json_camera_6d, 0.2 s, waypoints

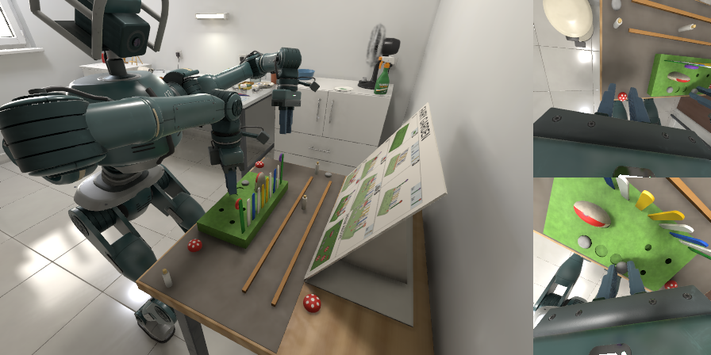R -91 23 638, -1 85 53, 34 50 -79, 20. L 61 -154 800, -2 96 29, -53 23 -81, 24. Base. Camera 432, 0 -84 -54
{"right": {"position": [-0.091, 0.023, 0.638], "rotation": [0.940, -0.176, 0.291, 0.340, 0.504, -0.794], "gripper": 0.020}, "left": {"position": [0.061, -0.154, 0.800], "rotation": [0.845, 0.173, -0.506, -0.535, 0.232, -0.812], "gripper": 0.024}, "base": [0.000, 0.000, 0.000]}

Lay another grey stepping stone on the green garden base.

{"right": {"position": [-0.089, 0.026, 0.654], "rotation": [0.940, -0.181, 0.289, 0.341, 0.506, -0.792], "gripper": 0.000}, "left": {"position": [0.061, -0.154, 0.800], "rotation": [0.845, 0.173, -0.506, -0.535, 0.232, -0.812], "gripper": 0.024}, "base": [0.000, 0.000, 0.000]}
